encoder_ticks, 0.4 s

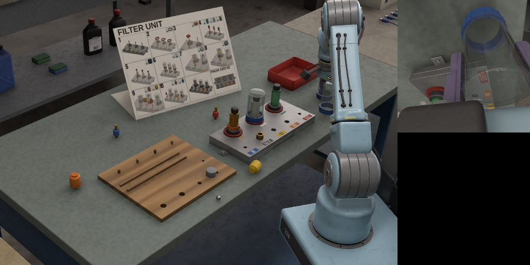R joints 103 42 -13 89 -5 59 18, -143 -534 935, -1 -1 -100, -45 89 0, 52. Torso joints 512. Base. Camera 802 1040 1918, -26 -80 -55, -96 29 4
3215,2522,1901,3056,1993,2720,2257,52,512,0,0,2048

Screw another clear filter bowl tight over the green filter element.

3248,2422,2012,3031,1843,2855,1928,44,511,0,0,2048
